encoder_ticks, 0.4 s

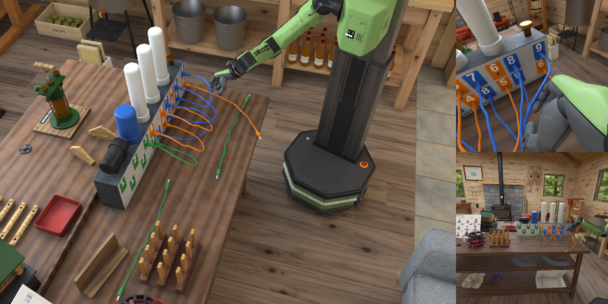R joints 13 35 106 -99 129, 528 -446 943, 66 -4 -75, -37 -89 -27, 10, tips 17 30 106, 18 65 108, 7 43 74, -10 40 66. Torso joints 726. Base. Camera 1757 456 2345, -54 -36 -76, -56 83 0
2201,2446,3249,926,3511,10,17,30,106,18,65,108,7,43,74,-10,40,66,726,0,0,2048

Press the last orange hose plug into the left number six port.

2170,2340,3334,968,3399,10,18,29,106,18,64,107,7,43,74,-10,40,65,726,0,0,2048
